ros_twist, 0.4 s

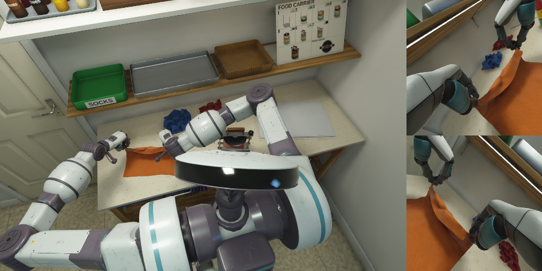R 635 131 935, 25 -7 -97, 95 21 23, 0, tips 22 51 152, 30 68 154, 6 65 152. L 694 370 934, 25 -6 -97, -75 62 -24, 0, tips 21 -54 150, 30 -68 153, 6 -67 152. Base. Camera -127 113 2036, 56 -14 -81, -27 -96 -2

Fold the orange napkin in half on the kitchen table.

right_twist: {linear: {x: -0.071, y: 0.015, z: -0.044}, angular: {x: 0.06, y: 0.21, z: 0.05}}
right_gripper: {position: 0.000}
right_thumb: {thumb_x: 0.000, thumb_y: 0.000, thumb_z: 0.000}
right_index: {index_x: 0.000, index_y: 0.000, index_z: 0.000}
right_middle: {middle_x: 0.000, middle_y: 0.000, middle_z: 0.000}
left_twist: {linear: {x: -0.087, y: 0.022, z: -0.043}, angular: {x: 0.04, y: 0.20, z: 0.06}}
left_gripper: {position: 0.000}
left_thumb: {thumb_x: 0.000, thumb_y: 0.000, thumb_z: 0.000}
left_index: {index_x: 0.000, index_y: 0.000, index_z: 0.000}
left_middle: {middle_x: 0.000, middle_y: 0.000, middle_z: 0.000}
cmd_vel: {linear: {x: 0.000, y: 0.000}, angular: {z: 0.000}}
